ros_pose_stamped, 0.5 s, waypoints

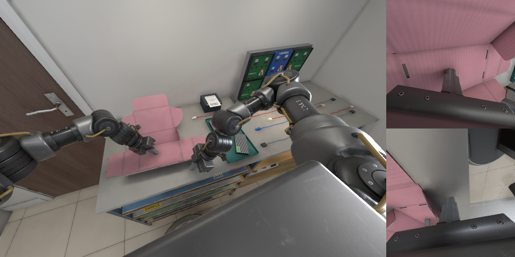R 356 -125 34, 12 46 -88, -99 13 -6, 0. L 515 17 16, -6 -42 -90, -39 -83 41, 0. Base. Camera 120 -31 605, 60 -25 -76, -39 -92 0
right_pose: {position: {x: 0.3555, y: -0.1255, z: 0.0339}, orientation: {x: -0.645, y: 0.724, z: 0.136, w: 0.202}}
right_gripper: {position: 0.0000}
left_pose: {position: {x: 0.5153, y: 0.0166, z: 0.0157}, orientation: {x: 0.955, y: -0.199, z: 0.014, w: 0.218}}
left_gripper: {position: 0.0000}
base: {forward: 0.0000, left: 0.0000, turn_left: 0.000}

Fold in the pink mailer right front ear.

right_pose: {position: {x: 0.3610, y: -0.1534, z: 0.0224}, orientation: {x: -0.634, y: 0.700, z: 0.177, w: 0.277}}
left_pose: {position: {x: 0.5129, y: 0.0165, z: 0.0039}, orientation: {x: 0.956, y: -0.199, z: 0.013, w: 0.215}}
base: {forward: -0.0001, left: 0.0000, turn_left: 0.000}
